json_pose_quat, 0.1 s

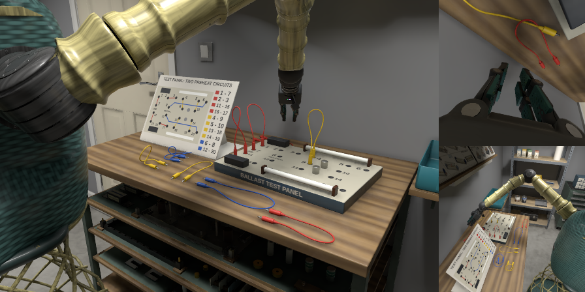R 978 -109 131, 53 32 -79, -53 85 -1, 26. Base. Camera -119 -817 441, 67 67 -33, 70 -71 -2
{"arm": {"position": [0.978, -0.109, 0.131], "rotation": [0.315, -0.262, 0.908, 0.086], "gripper": 0.026}, "base": [0.000, 0.000, 0.000]}

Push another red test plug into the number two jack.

{"arm": {"position": [0.979, -0.082, 0.132], "rotation": [0.304, -0.332, 0.886, 0.113]}}
